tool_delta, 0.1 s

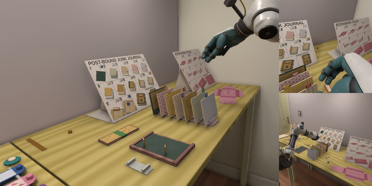R 255 65 732, -56 82 12, 1 -14 99, 19, tips 15 30 125, 24 63 126, 6 64 126, -10 40 66, -22 39 60. Base. Camera 1092, -1 25 97, 100 5 0

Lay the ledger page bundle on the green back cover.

R497498510505494489490t501508498i499495499m500494498r500500499l501500499 B500500500
